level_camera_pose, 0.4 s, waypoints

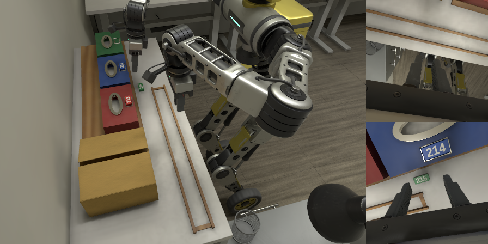R -192 602 867, -16 99 -4, -16 2 99, 57. L -10 528 556, 0 100 0, -27 0 96, 19. Base. Camera 711, 0 74 68, 100 0 0
R452650467484599496484502599057 L497632389500600500473500596019 B500500500

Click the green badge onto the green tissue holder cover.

R456662461483598495474500596057 L497632389501600500473500596019
